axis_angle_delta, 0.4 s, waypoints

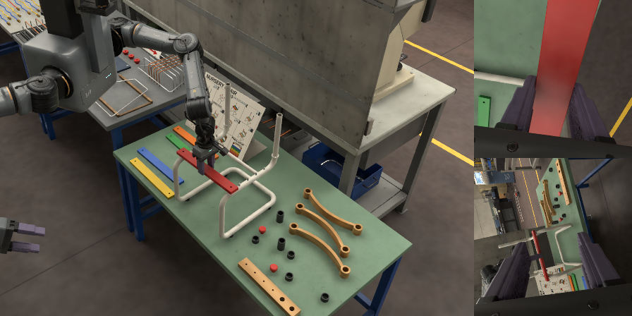R 283 -648 438, 75 50 -43, -29 -34 -90, 56. L 543 -20 290, 0 0 -100, -41 -91 0, 40. Base. Camera 1133 -1313 1593, -25 71 -66, 93 36 3

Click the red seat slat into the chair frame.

right position: 0.0 0.0 0.1
left position: 0.0 0.0 -1.6; rotation: -0.96 0.07 0.26 0.6; gripper: 3.0
base: 0.0 0.0 0.0
